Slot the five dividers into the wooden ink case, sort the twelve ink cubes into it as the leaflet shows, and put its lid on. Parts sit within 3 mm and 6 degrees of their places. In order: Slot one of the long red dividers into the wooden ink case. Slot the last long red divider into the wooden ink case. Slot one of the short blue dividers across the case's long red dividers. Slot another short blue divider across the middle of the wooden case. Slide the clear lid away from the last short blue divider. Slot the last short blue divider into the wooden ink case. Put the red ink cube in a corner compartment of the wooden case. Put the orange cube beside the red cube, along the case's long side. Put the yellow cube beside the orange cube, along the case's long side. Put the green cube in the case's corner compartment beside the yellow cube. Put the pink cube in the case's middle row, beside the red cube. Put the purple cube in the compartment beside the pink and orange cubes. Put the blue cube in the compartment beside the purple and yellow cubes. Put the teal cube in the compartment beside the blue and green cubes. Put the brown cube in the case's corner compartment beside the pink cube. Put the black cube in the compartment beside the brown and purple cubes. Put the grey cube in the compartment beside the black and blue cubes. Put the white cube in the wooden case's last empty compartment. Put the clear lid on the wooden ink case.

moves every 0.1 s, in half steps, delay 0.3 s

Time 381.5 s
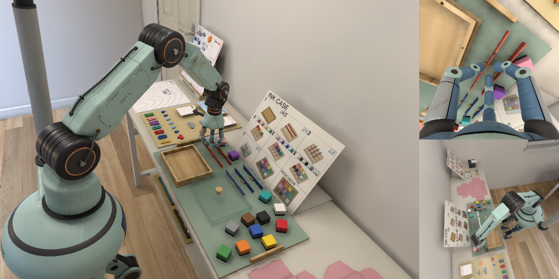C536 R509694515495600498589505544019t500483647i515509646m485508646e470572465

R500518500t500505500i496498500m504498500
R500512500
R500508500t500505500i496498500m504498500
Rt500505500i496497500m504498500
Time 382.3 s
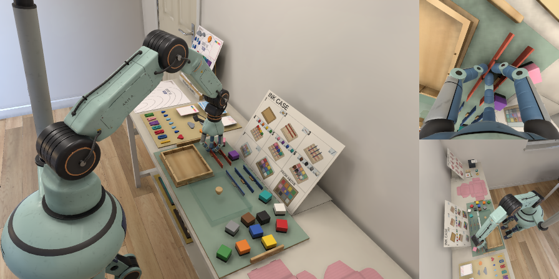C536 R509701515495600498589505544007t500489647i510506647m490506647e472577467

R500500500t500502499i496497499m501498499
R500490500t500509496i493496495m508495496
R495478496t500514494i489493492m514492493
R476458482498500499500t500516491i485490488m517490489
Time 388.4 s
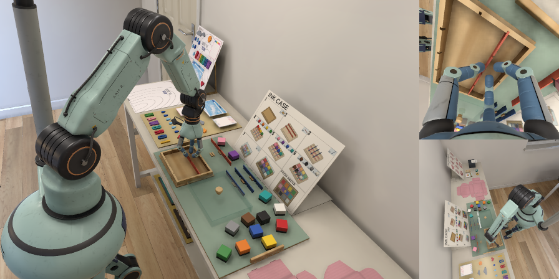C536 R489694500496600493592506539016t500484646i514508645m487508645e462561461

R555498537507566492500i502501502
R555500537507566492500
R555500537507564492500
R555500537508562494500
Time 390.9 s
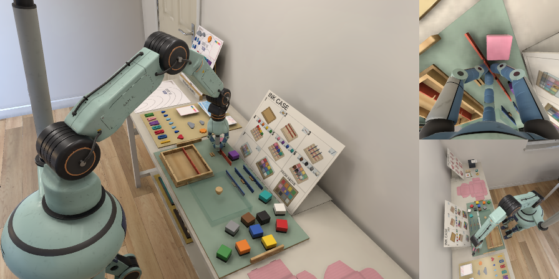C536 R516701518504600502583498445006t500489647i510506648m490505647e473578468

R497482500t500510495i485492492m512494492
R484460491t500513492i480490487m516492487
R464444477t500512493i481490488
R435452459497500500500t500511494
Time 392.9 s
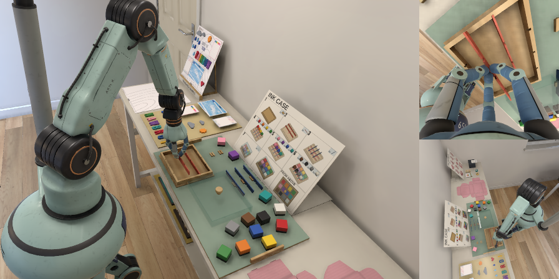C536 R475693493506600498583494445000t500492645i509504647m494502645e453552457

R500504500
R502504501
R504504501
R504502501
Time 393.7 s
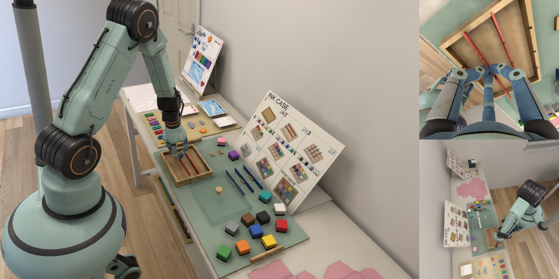C536 R476695492510600498583491445000t500492645i509504647m494502645e453553459

R497504500
R496504499502500501500
R494504498
R498506499502500501500
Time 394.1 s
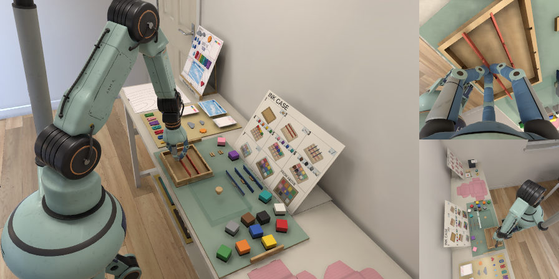C536 R476696492510600500583492445000t500492645i509504647m494502645e454554459

R501510498
R503512500502500501500
R502512501502500501500
R500510500
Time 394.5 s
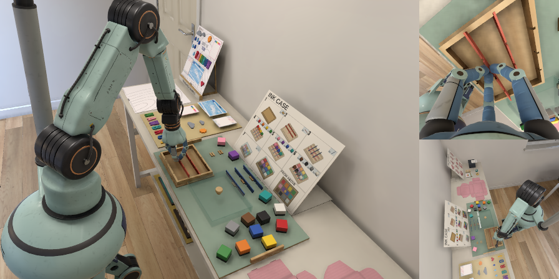C536 R475697492509600501583493445000t500492645i509505647m494502645e454554459

R500506500
R501502498502500501500
hold
R500500500
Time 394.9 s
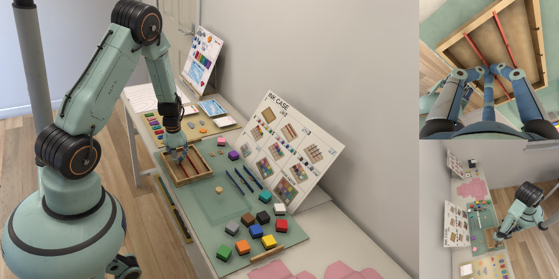C536 R475699492508600501583494445000t500492645i509505647m494502645e456556460

Rt500509496i485492491m513494492
Rt500504498i493496497m505497497
Rt500499500i501500500m499500500
Rt500497500i502501500m498501500
Rt500495500i504502500m496502500
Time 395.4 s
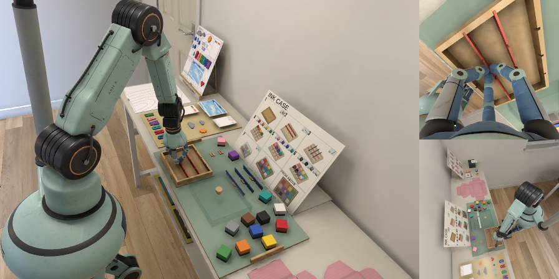C536 R475699492508600502583495445002t500491646i509505647m493502646e456556460

Rt500490500i508505499m491506500
Rt500489500m490507500
Rt500494501i505503500m493506501
Ri501501500m497503501
Rt500501501
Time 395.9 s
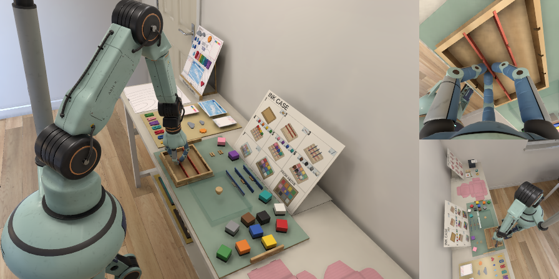C536 R475699492508600502583495445014t500484646i514508647m488505646e456556460

hold
R500498500
R500496500
R500492500
R501486498t500502500i498499500m502499500
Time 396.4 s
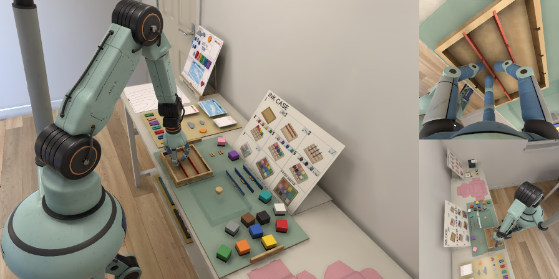C536 R475699492508600502583495445023t500481647i517509647m483510647e456556460

R510476498500496500500t500504498i496498498m504498498
R522468493500492500500t500502500i498499500m502499500
R553470482497480500500
R587480473496466502500t500499501
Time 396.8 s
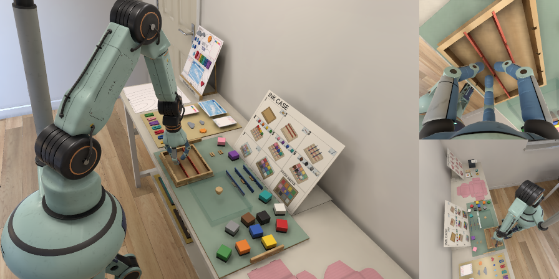C536 R476696492508600502584495446020t500482646i516509646m484509646e455553458

R607492466496456505500
R614498464495448506500
R612498465493442505500
R612498465495442506500
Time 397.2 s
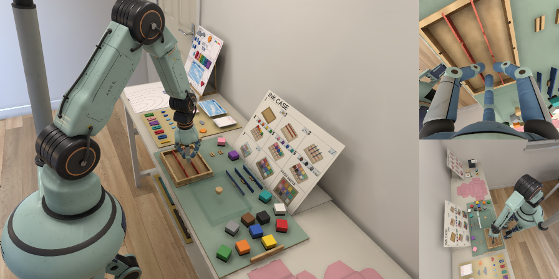C536 R493691486505600502594496466018t500483647i515508646m485508647e461553451

R610500466498444506500
R611500464498442506500
R611500464498446506500
R610502466498452506500
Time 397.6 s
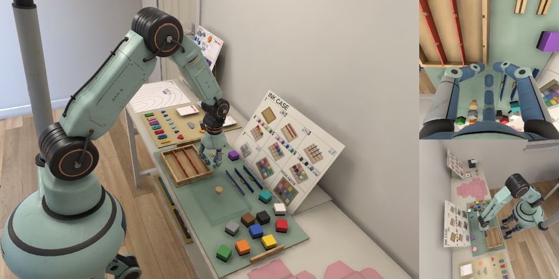C536 R517691479499600500600501507018t500483647i515508646m485508647e473559446

R583514475497466503500
R551524484497480500500
R525520493498492499500
R507508498500498500500
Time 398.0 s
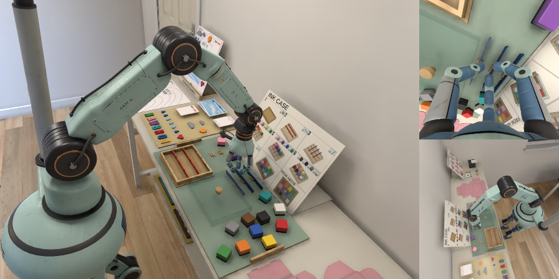C536 R537692472495600499592505539018t500483647i515508646m485508647e483567443

hold
hold
R499510502
R499520502
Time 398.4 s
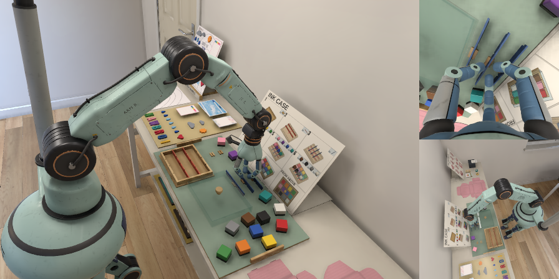C536 R542695471494600498590506544018t500483647i515508646m485508647e487573443

R499524502
R502522501t500505500i496498500m504498500
R502514501
R500508500t500505500i496498500m505497500
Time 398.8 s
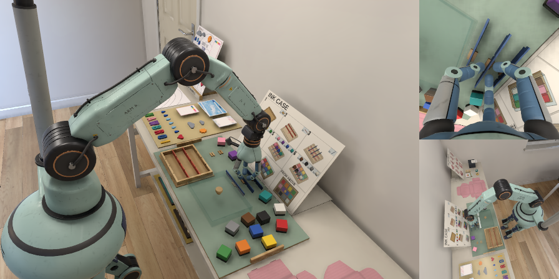C536 R541698471494600498590506544018t500483647i515508646m485508647e488574444

Rt500505500i495498500m505497500
R498502499t500505500i496498500m505497500
Rt500501500i495497500m505497500
Ri495497499m501499499
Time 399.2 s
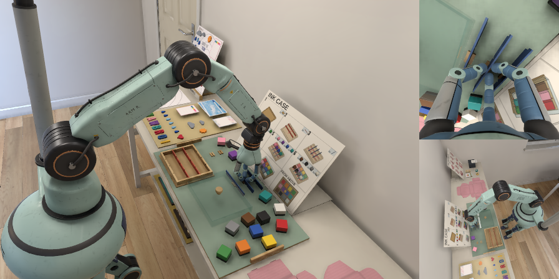C536 R542701471495600498590506544008t500488647i511506647m490506647e489576444

Ri495496499
Rt500507497i494496496m507495496
R500492500t500512494i489493492m513492492
R497480500500498500500t500516492i485490488m518489488
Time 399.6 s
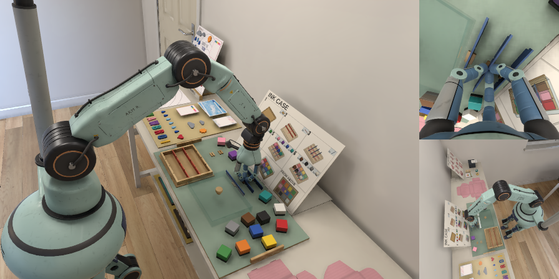C536 R542701471495600498590506544004t500488647i507505647m492505647e489576444

R486460507501496498500m517490489
R471448515501492498500
R451456523500480500500
R434474530499466502500
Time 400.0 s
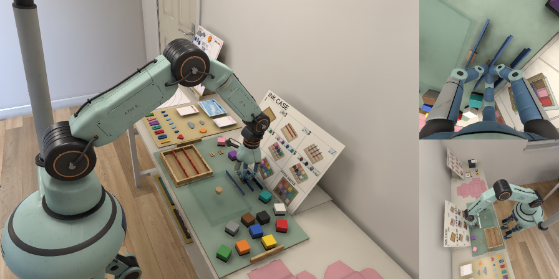C536 R540696471495600498589505545000t500490647i506504646m494504646e487573444

R427488535500452500500
R426496536500442500500
R426498536498436499500
R426500536498436499500
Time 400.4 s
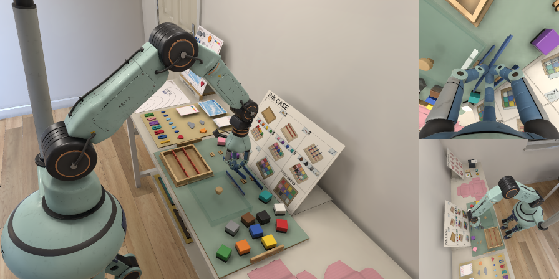C536 R528689478497600497576504565000t500490647i506504646m494504646e478564446

R423500536500436500500
R423500536501436498500
R424500535500434497500
R426500536498436499500
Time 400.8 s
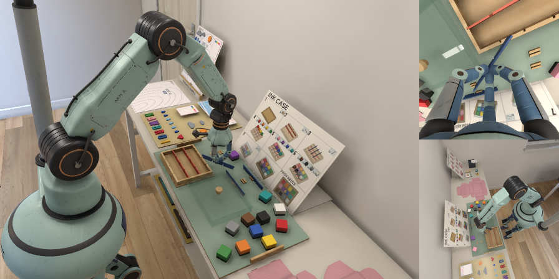C536 R511689485500600496537504593000t500490647i506504646m494504646e470559450

R426500536498436499500
R424500535498438499500
R424500535498448499500
R427504535500458500500
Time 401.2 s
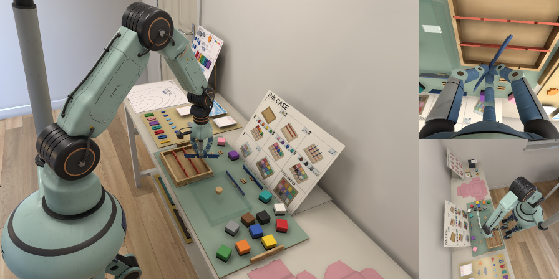C536 R497689492503600496495504600000t500490647i506504646m494504646e463556454

R442518529500472500500
R460528518500486500500
R479520508
R495506503
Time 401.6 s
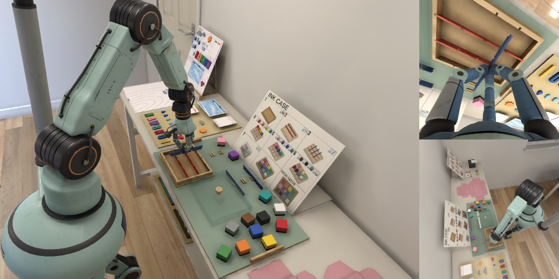C536 R481690500506600497459505591000t500490647i506504646m494504646e455554458

hold
hold
hold
R500504500498500499500
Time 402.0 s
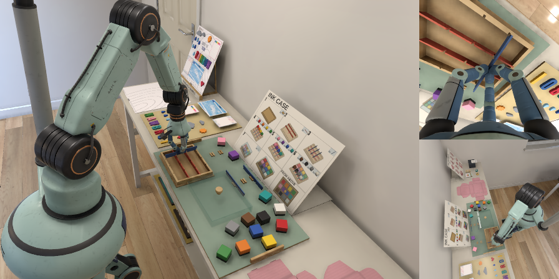C536 R478693502506600497456505590000t500490647i506504646m494504646e454556462

R500510500498500496500
R500510500498502496500
R498508499
R498506499
R498506499499500502500
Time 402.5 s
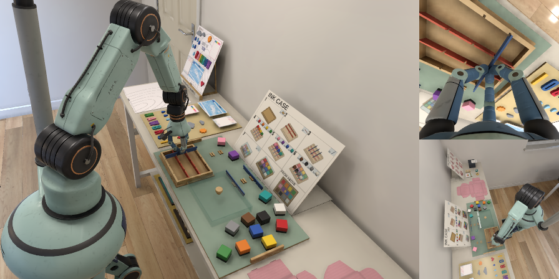C536 R478694502507600496456507590000t500490647i506504646m494504646e454557463

R500506500
R504506501
R503506503
R499504504
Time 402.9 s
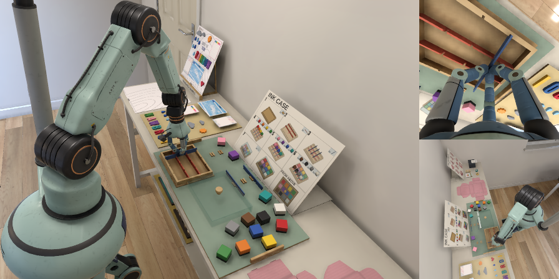C536 R477696501507600495457508590000t500490647i506504646m494504646e454558464

R497504503
R497506500
R497506497
R501504496
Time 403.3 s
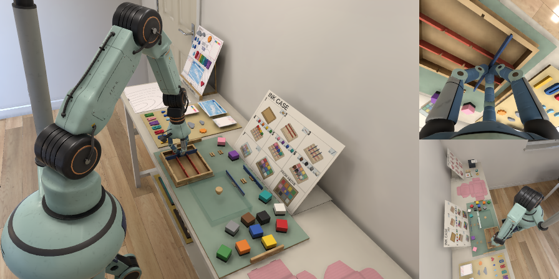C536 R478697502507600495457508590000t500490647i506504646m494504646e455559465

R503506497500500503500
R502510501498500506500
R500508503498500506500
hold
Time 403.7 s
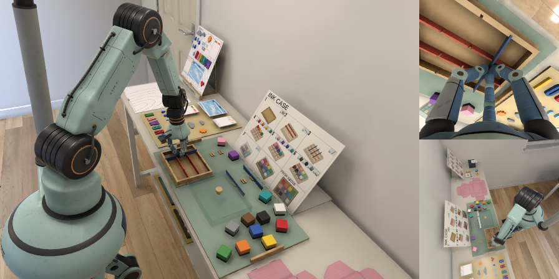C536 R477698501507600495457507590000t500491647i506504646m494504646e455559465

R500502500
hold
hold
R500500500t500507496i492495495m508495495
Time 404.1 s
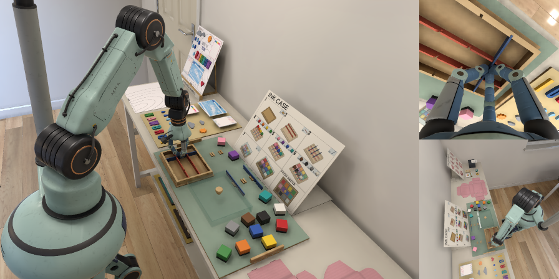C536 R477699502504600494457507590000t500491647i506504646m494504646e456561466

Rt500501500i499500500m501500500
R500498500t500498500i502501500m498501500
R500494500t500496500i504502500m497502500
R500492500t500490499i509504499m491504499
R503490500t500499499i502500500m498500500
R510478495498502499500t500497500i505502501m494502501
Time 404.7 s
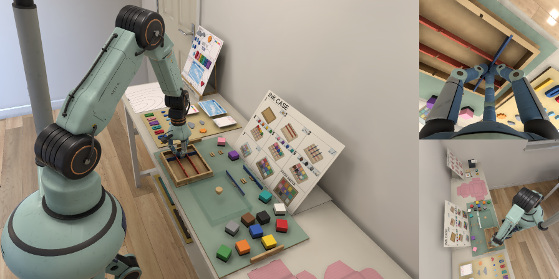C536 R477699502504600494457507590004t500488647i507506646m493506647e456560465

R519468493498506499500m497501501
R532470488500514500500
R543482484500522500500i502501500m498501500
R550490482501532498500
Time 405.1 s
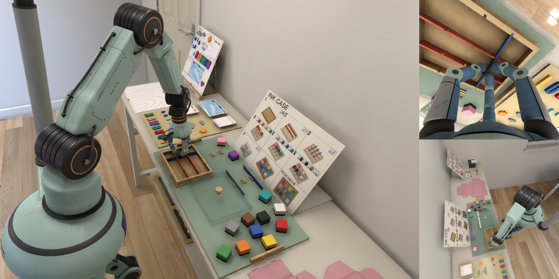C536 R480694501505600494459508591016t500483647i513508647m487508647e455558463

R551496481500542497500
R551498481500552497500
R551500481500560497500
R551500481501564498500
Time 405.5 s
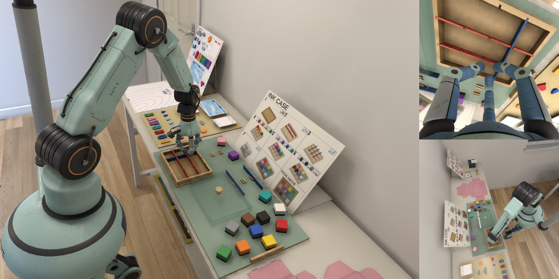C536 R488692497504600493477507597019t500483647i515509647m485509647e458557459

R551500481503566497500
R551500481501568496500
R551500481503568497500
R551500481504568495500
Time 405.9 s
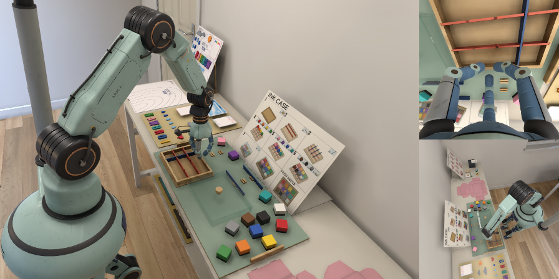C536 R500691493502600492522507597019t500483647i515509647m485509647e464559457

R550500480504566495500
R550500480503566497500
R551500481503566497500
R551500481505568497500
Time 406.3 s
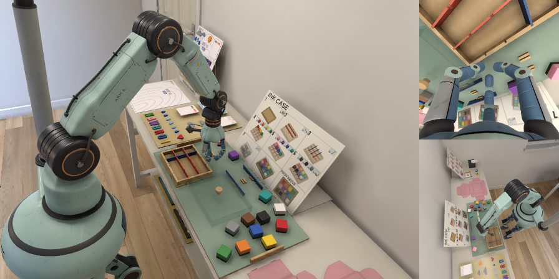C536 R512691489501600494572504569019t500483647i515509647m485509647e471562453

R551500481505568497500
R552500479505568497500
R551500481504566495500
R551498481505566494500
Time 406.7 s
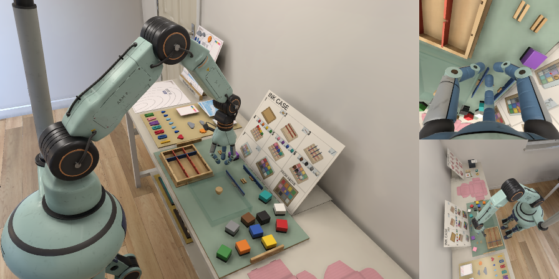C536 R523691485500600497597501525019t500483647i515509647m485509647e476564450

R551500481507564495500
R550500480505556497500
R551500481505546497500
R551500481505538497500
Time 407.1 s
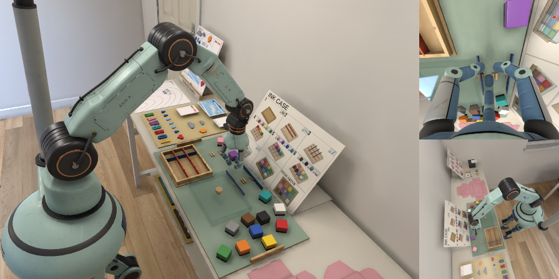C536 R534691480502600500597498475019t500483647i515509647m485509647e480567447

R548506481504528498500
R540516485501518498500
R528524490500510500500
R515516495
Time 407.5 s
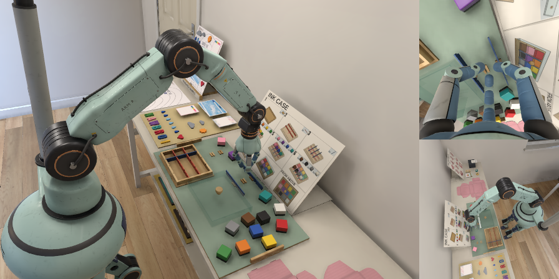C536 R545692476504600503586498448019t500483647i515509647m485509647e485571444

hold
R500500500
hold
R500502500
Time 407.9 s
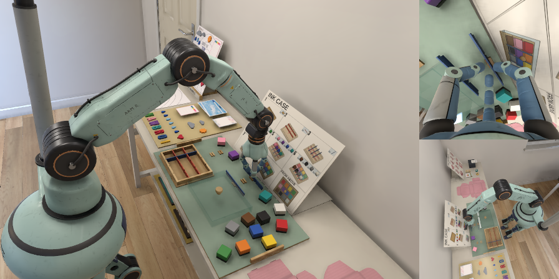C536 R549695475503600502583499444019t500483647i515509647m485509647e488574444

R500508500500500497500
R500518500
R500522500
R502522501t500506500i496497500m505497500
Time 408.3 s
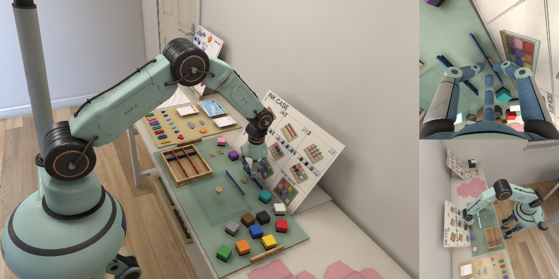C536 R549696475504600502583498445019t500483647i515509647m485509647e488574444

R500516500
R500508500t500506500i495497500
Rt500506500i495497500m505497500
Rt500505500i495498500m505497500
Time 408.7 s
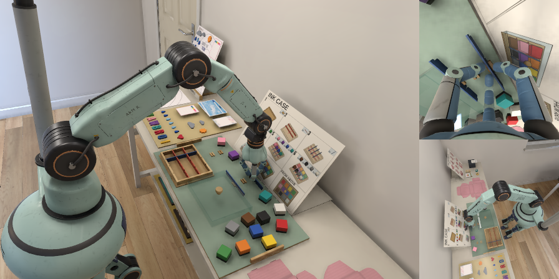C536 R549700475505600502583497445012t500487647i513507647m488507647e489577444

Rt500506500i499500500m505497500
R500502500t500504499i497499499m504498499
Rt500506496i491495495m507496495
R500500500t500510493i485491491m513493491
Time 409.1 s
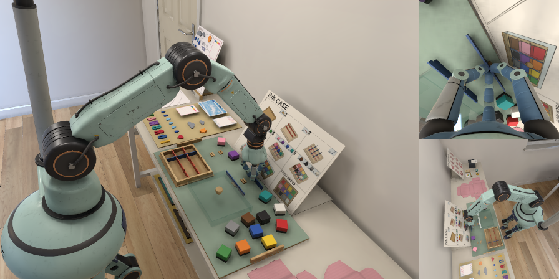C536 R549700475505600502583497445004t500491648i510506648m492505648e489577444

R501494498t500513492i481489488m517491488
R498482499m515492489
R487462502500496500500m515492489
R472450508500492500500
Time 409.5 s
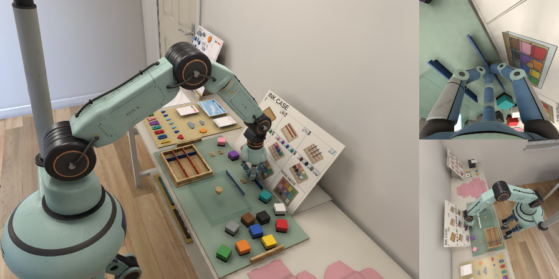C536 R549700475505600502583497445000t500493646i509505647m494503646e489577444

R450456512500480500500m515492490
R434470514500468500500
R425486516500454500500
R423496518500442500500
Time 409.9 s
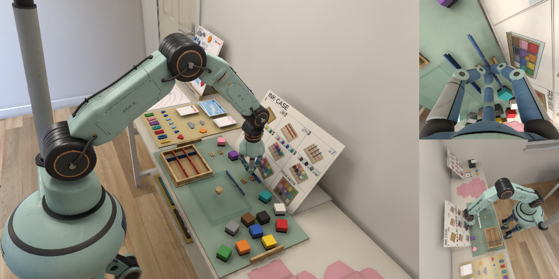C536 R545692476505600503586497449000t500493646i509505647m494503646e486571444

R423500518498436499500
R423500518498436499500
R422500519500436500500
R423500518500436500500
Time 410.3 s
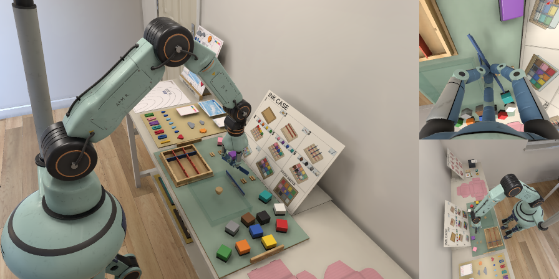C536 R527689480505600505599496490000t500493646i509505647m494503646e476560445

R422500517498434499500
R422500517498434499500
R423500518500436500500
R423502518498438499500
